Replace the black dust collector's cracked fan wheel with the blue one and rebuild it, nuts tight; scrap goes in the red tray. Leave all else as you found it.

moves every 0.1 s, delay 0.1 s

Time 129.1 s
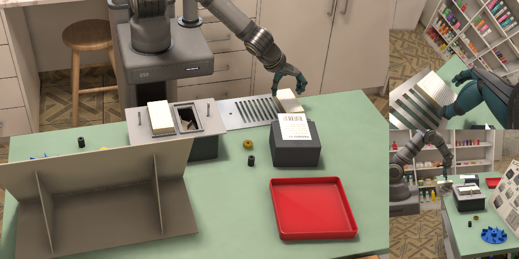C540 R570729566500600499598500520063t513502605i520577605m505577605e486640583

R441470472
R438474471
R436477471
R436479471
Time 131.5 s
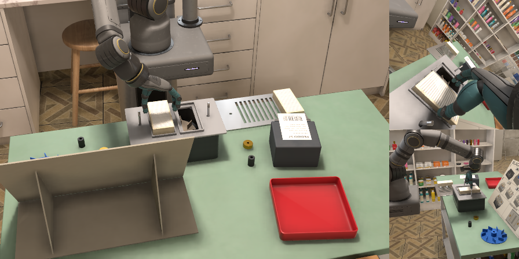C540 R480713525500600500598500519064t513501605i520578605m505578605e443639589

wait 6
R499509500
R499517500
R499521500
R500518499
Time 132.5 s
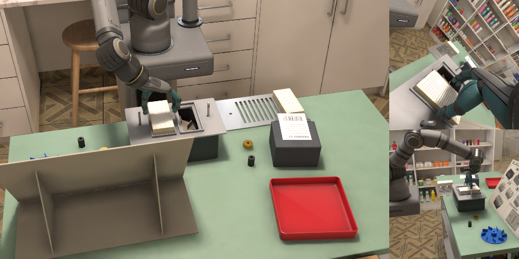C540 R480714525500600500598500519064t513501605i520578605m505578605e442639588

R500512500
R500507500
hold
hold
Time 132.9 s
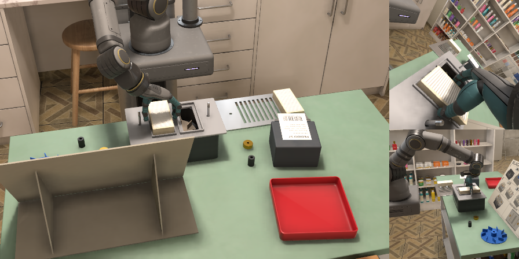C540 R480719525500600500598500519064t513501605i520578605m505578605e442641587

hold
hold
Rt500505500i500495500m500495500
Rt500509500
Rt500504500i500495500m500495500
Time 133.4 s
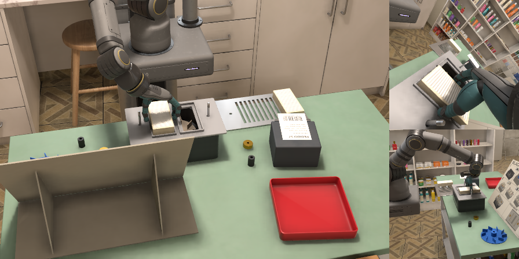C540 R480720525500600500598500519062t513502605i520577605m505577605e441641587

Rt500503500i500495500m500495500
Rt500499500i500499500m500499500
Rt500505500i500498500m500498499
Rt500511499i500496500m500496499
Rt501515499i500494500m500494499
Rt501513499i499493500
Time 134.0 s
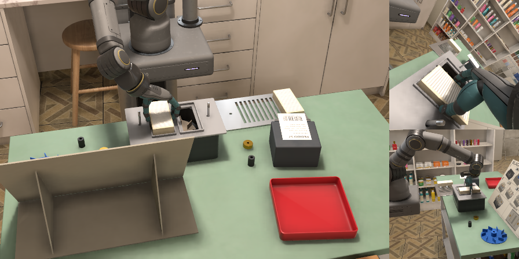C540 R480720525500600500598500519052t513508605i520572605m505572605e441641587

Rt501514499i499491500m500492499
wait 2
R499495500
R499490500
R499483500
R501476500
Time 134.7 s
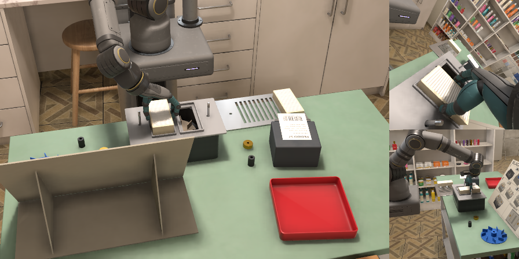C540 R480718525500600500598500519051t513508605i520572605m506572605e442641587

R509463506
R521454513
R535455523
R547464531
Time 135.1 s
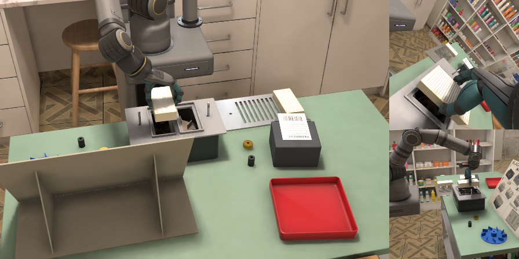C540 R483707527500600499598500519051t513508605i520571605m506572605e444636591

R554478537
R559489541
R560501542
R560511541
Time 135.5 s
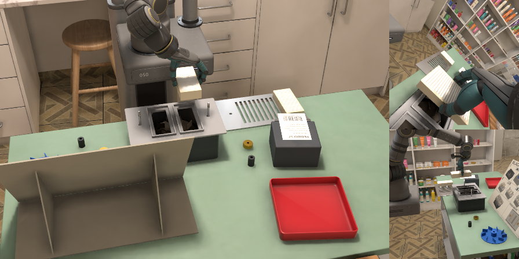C540 R500699538500600499598500519051t513508605i520571605m506572605e452628600

R557522539
R554531537501499500500
R549540534
R544548530500499499500
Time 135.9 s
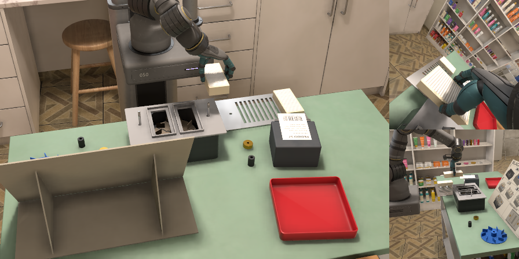C540 R519707550500600500598500519051t513508605i520571605m506572605e458625603

R536557525
R528563520
R519564514
R511561509
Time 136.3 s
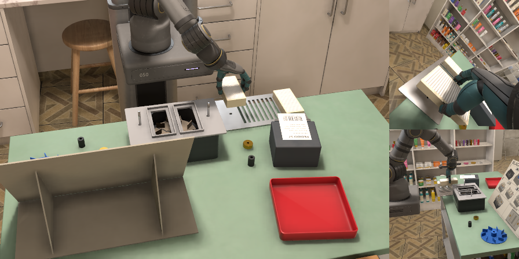C540 R531724558500600500598500520051t513508605i520571605m506572605e459629594

R505548504
R502534502
R500520501
R500511500
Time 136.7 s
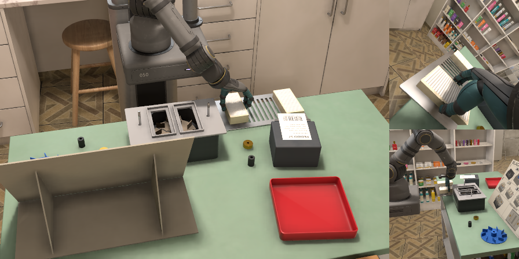C540 R533739560500600500598500520051t513508605i520571605m506572605e460638583

hold
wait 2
Rt500511499i500494500m500495500
R499498499t500504500i500498500m500498500
R499494499t500499500i500501500m500501500
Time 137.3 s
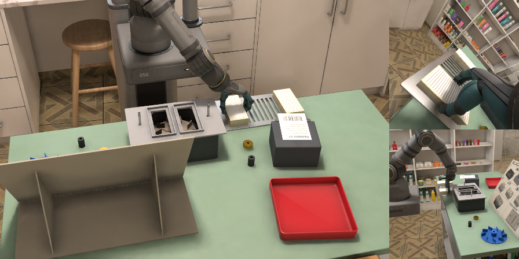C540 R533741560500600500598500520052t513508605i520572605m506572605e460640581

R499488500t500499500i500501500m500501500
R500481500t500498500i500502500m500502500
R499473500t500498500i500503500m500503500
R497460498t500496500i500504500m500504500
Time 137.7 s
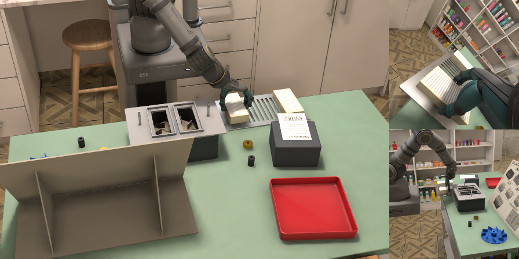C540 R533737560500600499598500520056t513505605i520573605m506574605e460638583

R493449495i500503500m500503500
R486443489
R478444483e499477537
R468451476
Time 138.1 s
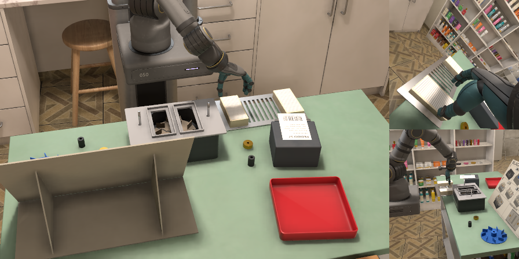C540 R530722558501600499598500520062t513502605i520577605m506577605e459630592

R460459471
R454470466
R450479462
R447488460501501501500
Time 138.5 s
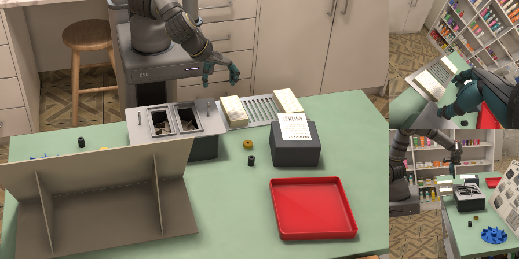C540 R520710550501600499598499520062t513502605i520577605m506577605e458626600

R446495460
R446503460
R447509461
R453516465
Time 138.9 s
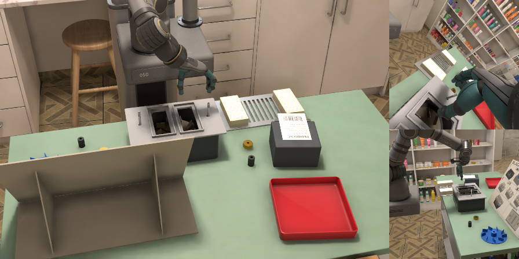C540 R501708536500600500598500519062t513502605i520577605m506577605e452629596

R461521471
R475522481
R487519490
R495514496
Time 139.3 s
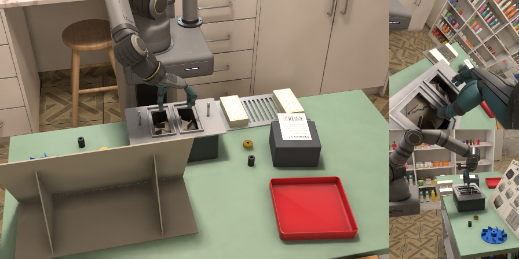C540 R489714528500600500598500519062t513502605i520577605m506577605e447636590

R499509499
R500505500
R500503500
hold
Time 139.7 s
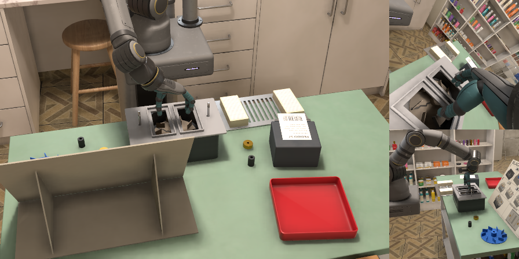C540 R489717527500600500598500519062t513502605i520577605m506577605e446638588

hold
hold
R499509500t500502500i500498500m500497500
R499517500t500508500i500492500m500492500
R499520500t500511500i500489500m500488500
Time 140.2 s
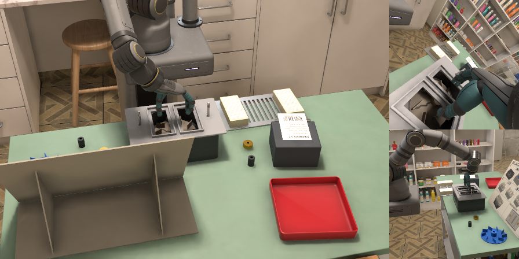C540 R489717527500600500598500519062t513502605i520577605m506577605e446638588

R500517500t500511500i500489500m500488500
R500512500t500510500i500488500m500488500
R500507500t500510500i500489500
Rt500509500i500494500m500494500
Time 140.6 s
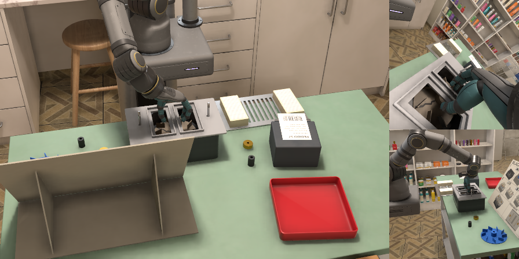C540 R489724527500600500598500519037t513514605i520564606m506563605e445640586

Rt500500499i500498499m500498499
Rt500506498i499495498m499495498
Rt501515495i499490497m499491496
Rt502521494i498488497m499488496
hold
Rt502521494i498486497m500487496
hold
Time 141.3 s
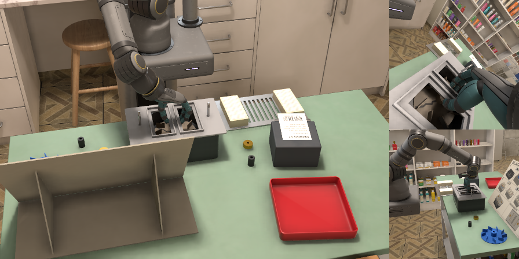C540 R489725527500600500598500519027t513520604i520559605m505559605e445641585

Ri499487497
hold
R499499499
R499496499
R499492500
R499487500
R498482500
R498478499
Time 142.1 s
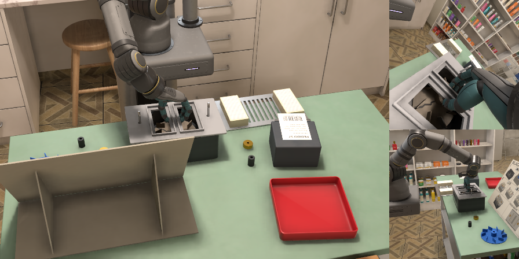C540 R489723527500600500598500519026t513520604i520559605m506559605e445640586

R499475499
R498473499
R499473500t502522493i499486496m499487495
R500477500t499488504i501507502m500507503
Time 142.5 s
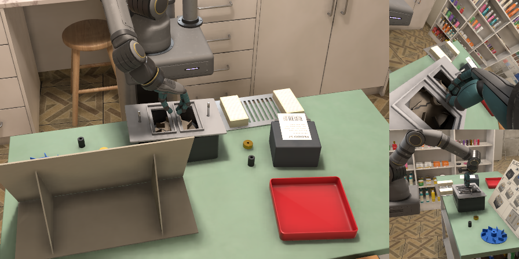C540 R489717527500600500598500519009t514530602i519552604m505552603e446637588

R501481500m500509504
R500488500
hold
hold
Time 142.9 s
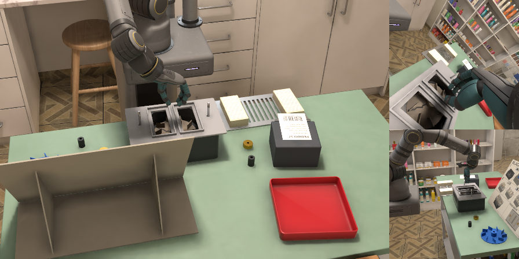C540 R489709527500600500598500519017t513525604i520555605m505555605e447635591

hold
R500509500t500497500i500503500m500503500
R500518499t499491500i500509500m500509500
R500523499t499486500i500514500m500514500
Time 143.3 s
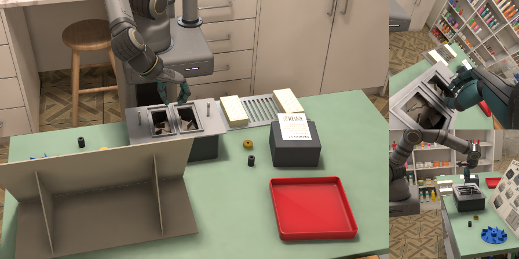C540 R489709527500600500598500519021t513523604i520556605m505556605e447635591

R500521499t500483500i500517500m500517500
R500515500t500486500i500513500m500513500
R500510500m500508500
hold
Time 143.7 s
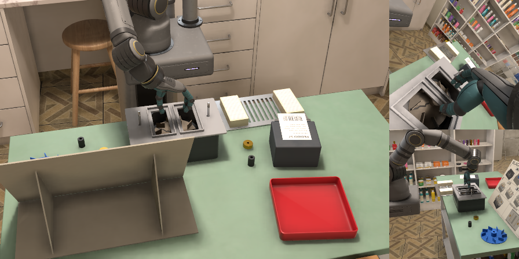C540 R489716527500600500598500519054t513506604i520573605m505573605e446637588

hold
hold
hold
R500509500t500504500i500496500m500497500
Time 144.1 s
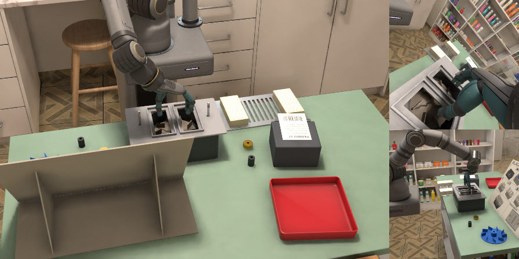C540 R489717527500600500598500519061t512502604i520576605m505576605e446638588

R499518501t500510500i500490500m500491500
R499522501t500513500i500487500m500488500
R499519500t500512500i500487500m500488500
R500512500t500511500i500488500m500488500
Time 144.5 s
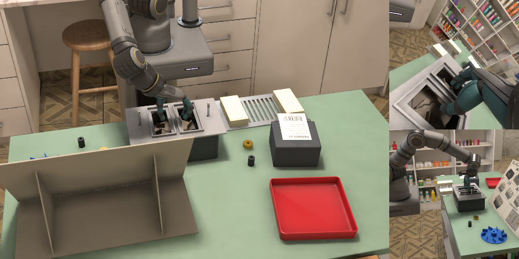C540 R489722527500600500598500519042t512512604i520566605m505567605e445639586

R500507500t500509500i500495500m500493500
Rt500502500i500501500m500495500
Rt501501499i500497499m500498499
Rt501510498i499492499m500494498
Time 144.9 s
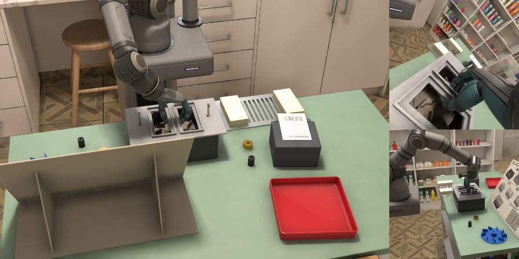C540 R489725528500600500598500519030t512518605i520561605m505560606e445641585

Rt502520494i499487497m500489496
Rt502522494i498487497m500488496
Rt502523493i498486496m499487496
Rt502522493
hold
R499499499
R499496499
R499492499
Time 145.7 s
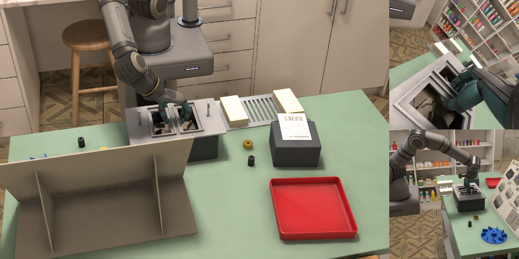C540 R489725528500600500598500519026t512520604i519559605m505559605e445641585

R499487499
R499482499
R499478499
R499475499
